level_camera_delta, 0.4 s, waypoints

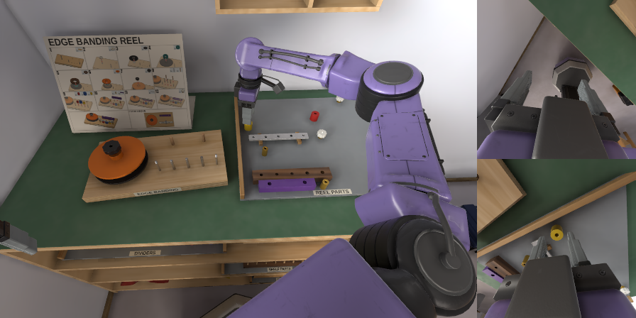R 34 513 583, 0 100 0, 23 0 97, 43. L -433 432 104, 0 100 0, 85 0 52, 94. Base. Head -31 52. Camera 1382, 0 79 61, 100 0 0

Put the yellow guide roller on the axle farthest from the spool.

R502536499 L500500500 B500500500 E499500
